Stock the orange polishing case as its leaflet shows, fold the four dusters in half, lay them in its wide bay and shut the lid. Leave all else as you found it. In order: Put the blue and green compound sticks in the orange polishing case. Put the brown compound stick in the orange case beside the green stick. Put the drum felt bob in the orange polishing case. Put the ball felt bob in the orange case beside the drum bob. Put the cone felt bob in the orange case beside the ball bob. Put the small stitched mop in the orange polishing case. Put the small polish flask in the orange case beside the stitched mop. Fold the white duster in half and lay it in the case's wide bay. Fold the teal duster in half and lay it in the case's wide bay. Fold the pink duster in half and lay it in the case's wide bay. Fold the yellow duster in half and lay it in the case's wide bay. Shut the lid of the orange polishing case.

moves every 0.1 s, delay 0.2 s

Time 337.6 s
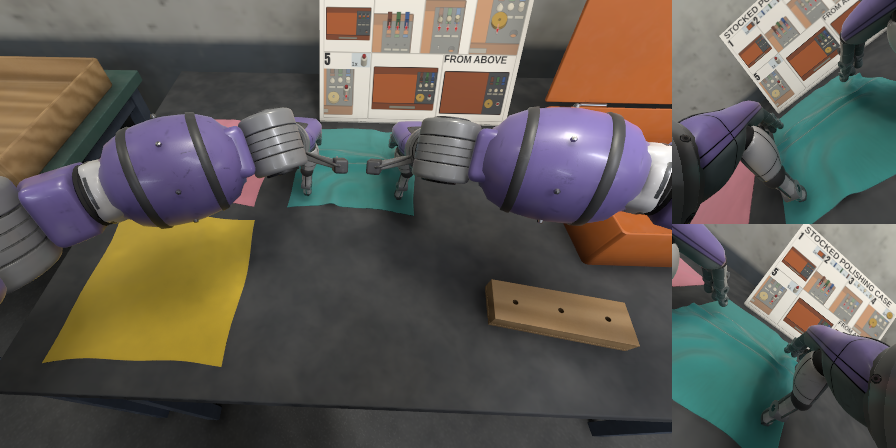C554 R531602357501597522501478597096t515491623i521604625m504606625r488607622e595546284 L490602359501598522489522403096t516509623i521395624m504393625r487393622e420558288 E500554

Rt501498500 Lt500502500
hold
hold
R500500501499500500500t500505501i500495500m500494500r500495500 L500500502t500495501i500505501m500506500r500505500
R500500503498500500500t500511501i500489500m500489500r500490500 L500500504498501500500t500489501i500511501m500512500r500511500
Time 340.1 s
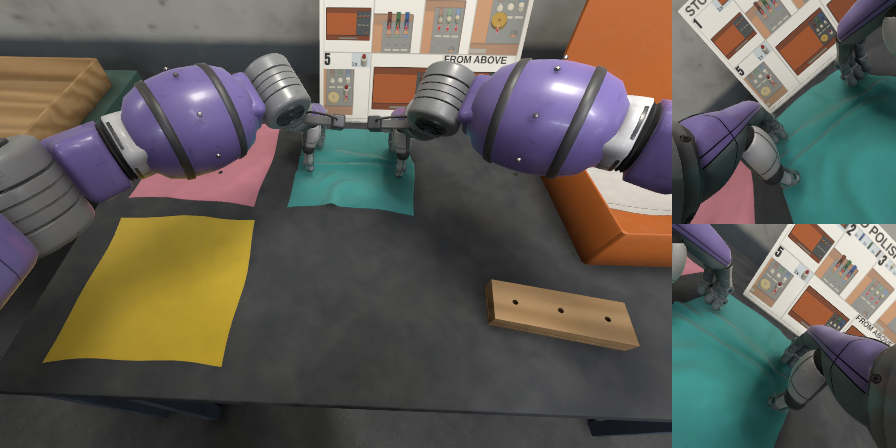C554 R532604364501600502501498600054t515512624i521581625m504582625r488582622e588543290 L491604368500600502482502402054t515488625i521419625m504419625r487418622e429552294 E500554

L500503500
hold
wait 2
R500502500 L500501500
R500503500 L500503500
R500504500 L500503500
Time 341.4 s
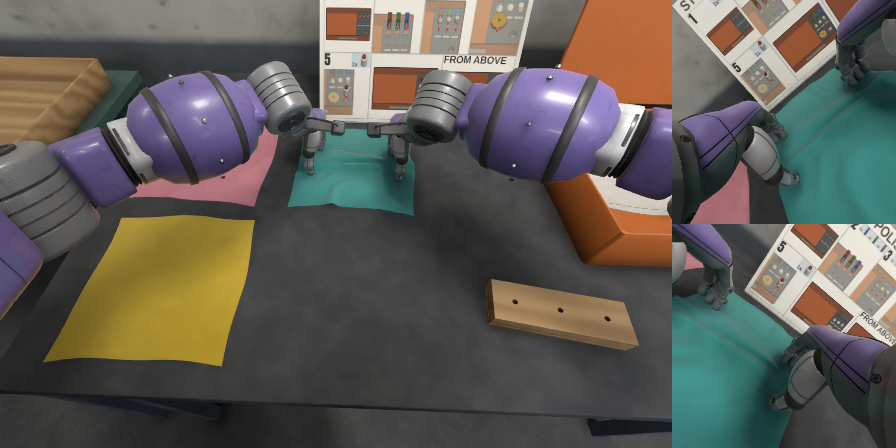C554 R532606365500600502501498600055t515512624i521581625m504582625r488582622e587544290 L491606369500600502481502402054t515488624i521419625m504419625r487418622e429553294 E500554

hold
Rt500501500 Lt501500500
hold
Rt500504500i500497500m500498500r500497500 Lt501497500i500503500m500503500r500503500
R501504500t500505500i500495500m500496500r500495500 Lt500495500i500505500m500505500r500505500
Ri500495500m500496500r500495500 Lm500505500r500505500
Rt500505500i500495500m500496500r500495500 L500505501i500505500m500505500r500505500
Ri500495500m500496500r500495500 Lt501495500i500505500m500505500r500505500
Ri500495500m500496500r500494500 L499504501t501500500i500505500m500505500r500506500
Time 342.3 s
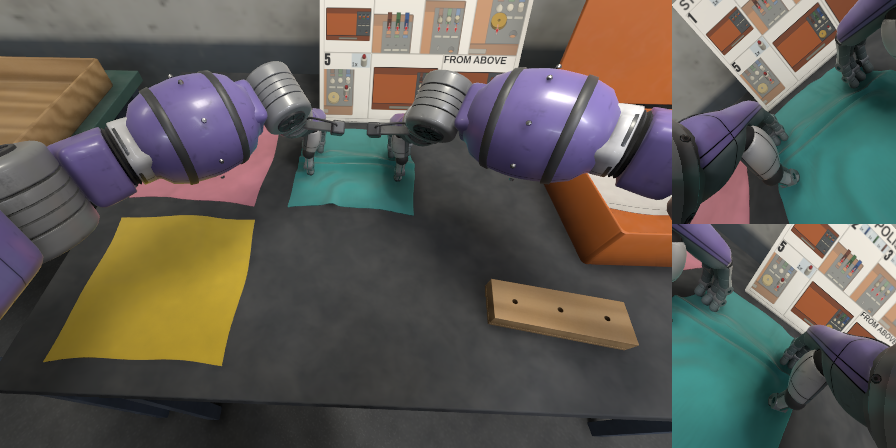C554 R531606365500600501501499600048t515513624i521575625m504577625r488576622e587544290 L491606369500600502481502402046t514487624i521425625m504425625r487424622e429553294 E500554

Rt500501500i500495500m500496500r500494500 Li500505500m500505500r500506500
Ri500495500m500496500r500494500 Li500505500m500505500r500506500
Rt500501500i500495500m500496500r500494500 Li500506500m500505500r500506500
Ri500494500m500496500r500494500 Li500506500m500505500r500506500
Ri500494500m500496500r500494500 Li500506500m500505500r500506500
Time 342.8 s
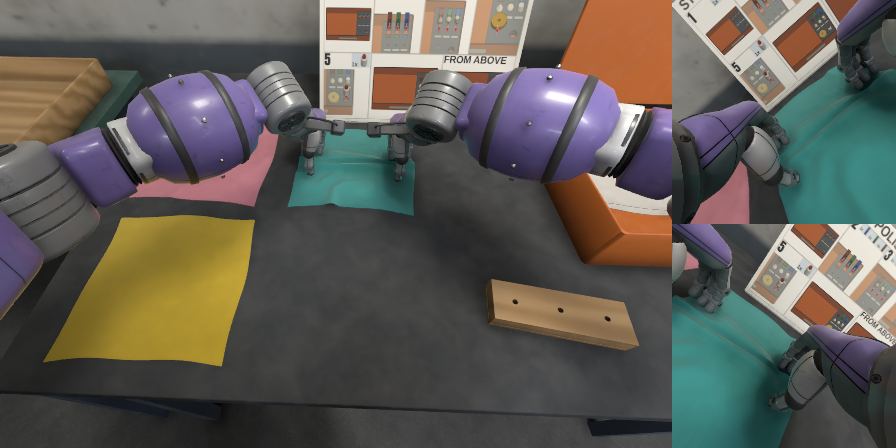C554 R532606365500600502501498600043t515512624i521569626m504571625r488567622e587544290 L491606369500600502481502402040t515488624i521433626m504433625r487433622e429553294 E500554

Ri500493499m500496500r500494500 Li500506500m500505500r500506500
Ri500494499m500496500r500494500 L499505500i500506500m500505500r500506500
R501505499i500497499m500496500r500494500 Li500508499m500505500r500506500
Rm500496500r500494500 Li500504499m500505500r500506500
Rm500496500r500494499 L500505499m500505500r500506500
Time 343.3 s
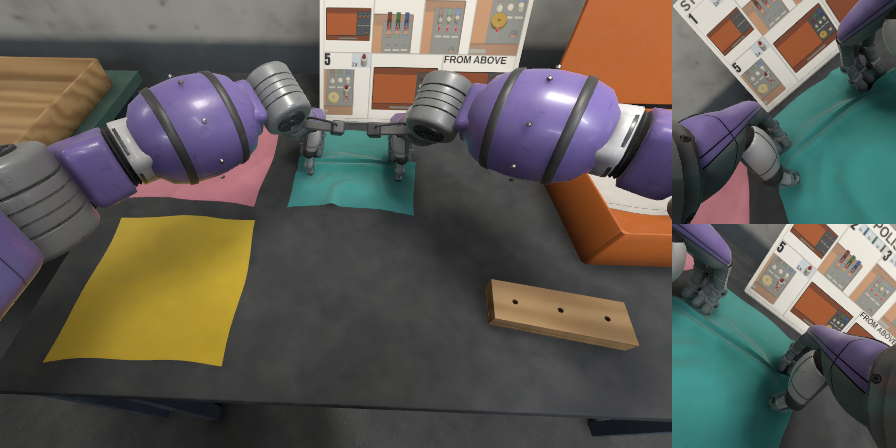C554 R532606365500600502501498600036t515512624i521563625m504564625r488558622e587544290 L491606369500600503481503402034t515488624i521438627m504441625r487443622e429553294 E500554

Ri500501500m500496500r500494499 Lm500505500r500506499
Rm500496500r500495500 Lm500505500r500506499
Rm500496500r500496500 Lm500506500
Rm500496500r500497500 Lt501494500m500502499r500501500
R500504500m500496500 Lt501486499i500505499m500503498r500499500
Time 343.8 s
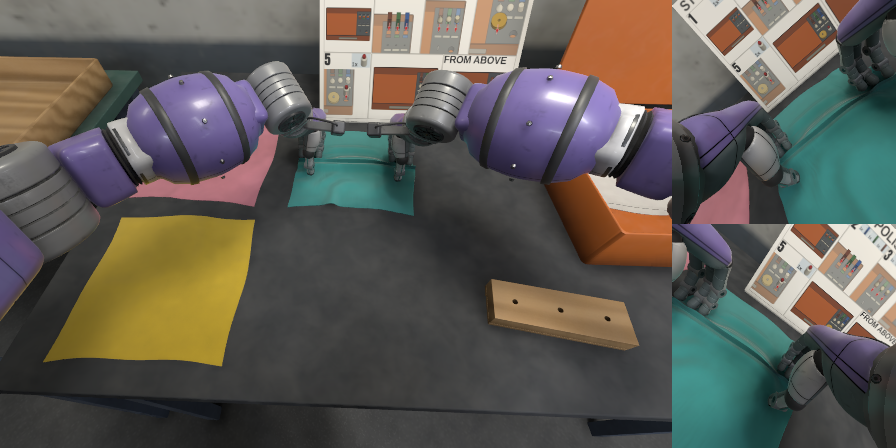C554 R532606364500600502501498600033t515513624i521564625m504558625r488549622e587544290 L491606369500600503481503402029t515488624i521441625m504447626r487452621e429553294 E500554

Rm500496500 L499505499t501480497i500509497m500505497
Rm500495500 Lt502477496i500511497m500506498
Rm500495500 Lt502480496i500508497m500505498r500502500
Rm500495500 Lt501487497i499506498m500505499
R501504500m500495500 Lt501491498i499505499m501505499
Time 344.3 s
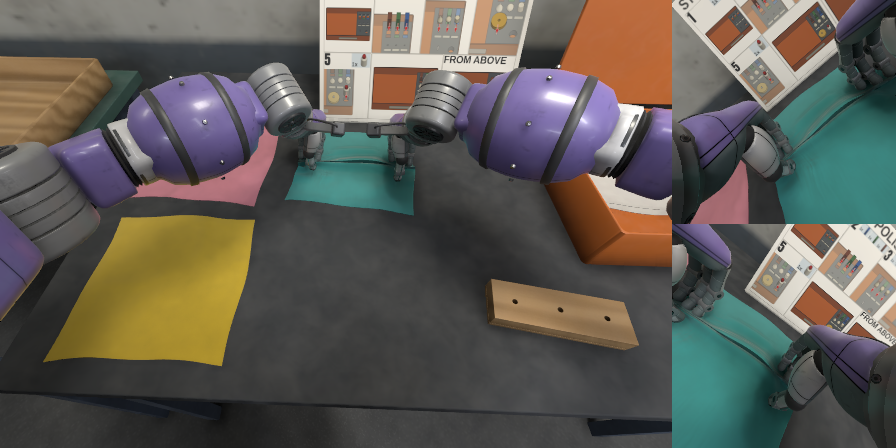C554 R531606364500600502501498600030t515513624i521564625m504551625r488547622e587544290 L491607369500600502481502402001t516468622i521452623m504453623r487451621e429554294 E500554

Rt501514499i500497499m500499499r500505500 L499504500t501490498i499506499
Rt501521498i500493499m500498498 Lt501489498i500507499
Rt502526496i500490497m500496497r500503500 Lt501488497i500508498m500504499
Rt502524496i500492498m500496498 Lt501487497i500509497
Rt502517496i500494499m500495499r500497500 Lt501486496
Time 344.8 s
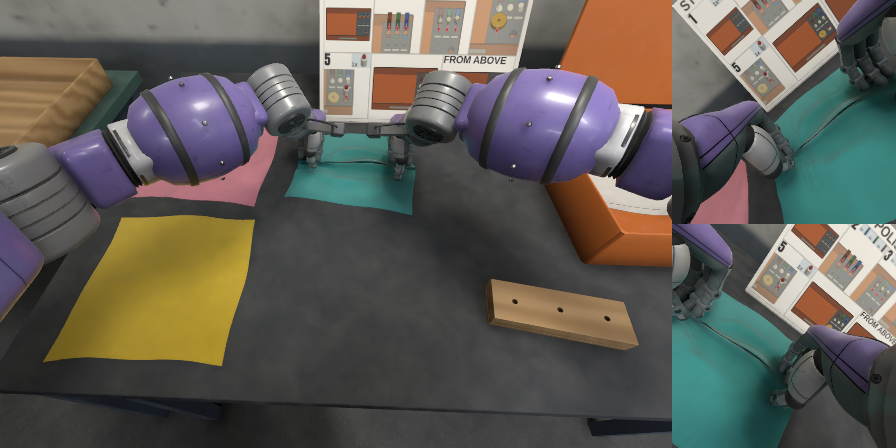C554 R531606364501600502501498600013t515524624i521557624m504547624r488552622e587544290 L491607369500600503481503402000t515468623i521452625m505455624r487453621e429554294 E500554

Rr500496500 Lt501485496i498510496
Rt501509498i500496500r500496500
R500503501t500509498i500496499m501497499
R500504500t500510498i500495499 L499505500
Rt500511497
Ri499495498
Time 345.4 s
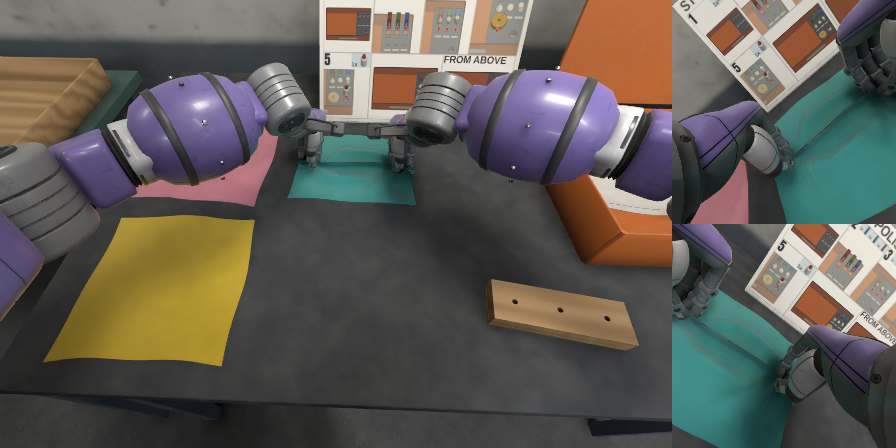C554 R532607365501600502501498600000t516535623i521551624m504545624r488547622e587544290 L491606369500600503481503402000t515467624i519453625m504455625r487453621e429554294 E500554

Ri499494498
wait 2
R500503501t500512496 L499503500
R499500500 L500501500
R499497500 L500498500
R499494500 L501494500
R499490500 L500490500
R500488500 L500488500
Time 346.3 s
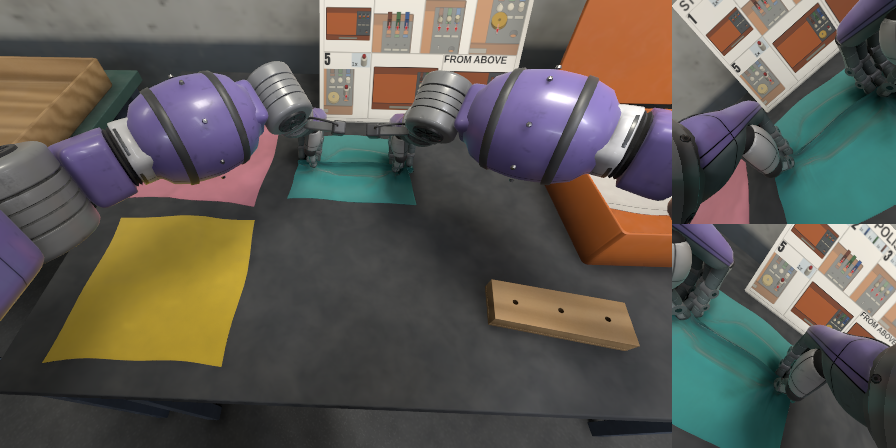C554 R531606364501600502501498600000t516536623i521550624m504546625r488547622e587544289 L491606368500600502482502402000t515467624i519452625m504455625r487453621e429553294 E500554

R500485500 L500485500
R500483500 L500482500
R500479500 L500479500
R500476500 L500476500
R500473499e503485501 L500473498
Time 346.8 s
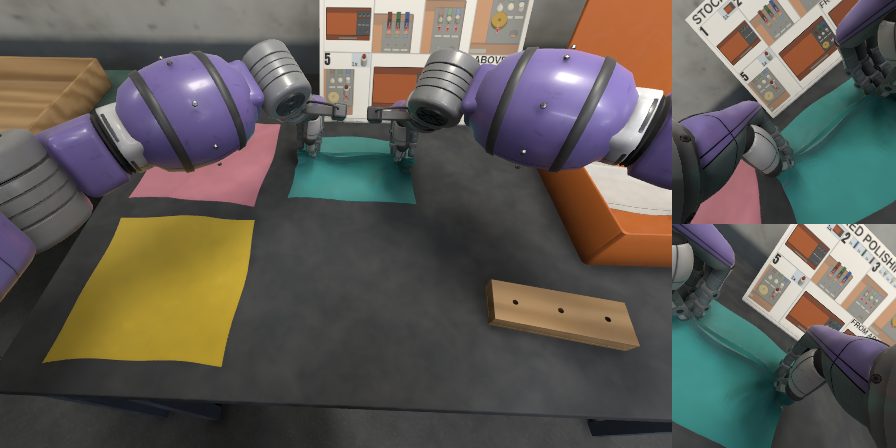C554 R531598364501600502501498600000t516536623i521550624m504546625r488547622e589540290 L491598369500600502482502402000t515467624i519452625m504455625r487453621e428549295 E500554

R500471497e503483501 L500472496
R500470492e505486499 L500470493
R499469487e509486496 L499469487
R499469479e511485495 L499468479e488484499
R499468472e512484493 L499468472
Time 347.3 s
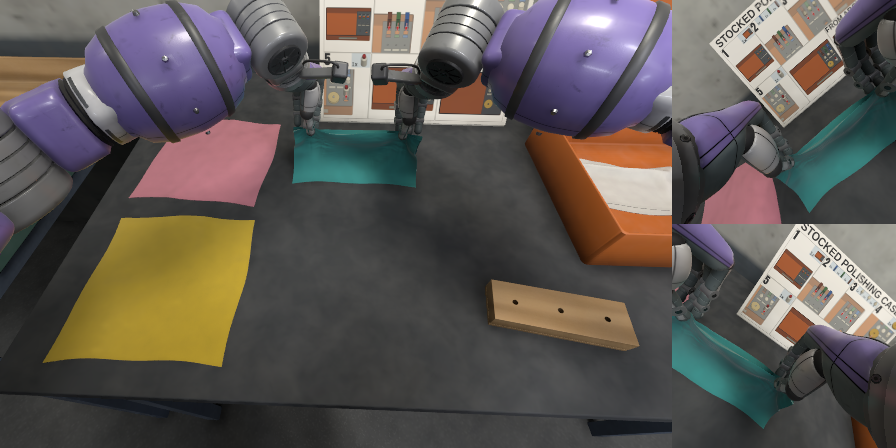C554 R531582362501600502501498600000t516536623i521550624m504546625r488547622e591532289 L491582366500600503482503402000t515467624i519452625m504455625r487453621e425543296 E500554

R499468465e515485490 L499469465
R498469461e514486490 L499469461499500500500
R498471460e512487491 L498471460
R498472460e511484491 L498473460
R499476465e507485493 L499476465
